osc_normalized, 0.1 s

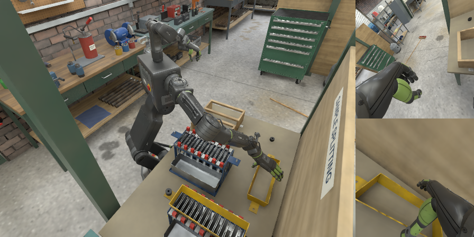R 330 -673 74, 9 -8 -99, 52 -85 11, 96, tips 15 -23 117, 21 117 117, 4 117 118, -13 118 115, -28 114 95. L 401 231 339, 0 0 -100, -94 34 0, 26, tips 15 -26 124, 21 -67 125, 4 -67 125, -13 -68 121, -27 -70 109. Base. Camera -334 -1020 1024, 31 68 -67, 89 -45 -5

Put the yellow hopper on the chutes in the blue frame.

[0.007, 0.005, -0.062, 0.000, 0.000, 0.000, -1.00, 0.000, 0.000, 0.000, 0.000, 0.000, 0.000, 0.000, 0.000, 0.000, 0.000, 0.000, 0.000, 0.000, 0.000, 0.000, 0.000, 0.000, 0.000, 0.000, 0.000, 0.000, 0.45, 0.000, 0.000, 0.000, 0.000, 0.000, 0.000, 0.000, 0.000, 0.000, 0.000, 0.000, 0.000, 0.000, 0.000, 0.000, 0.000, 0.000, 0.000]
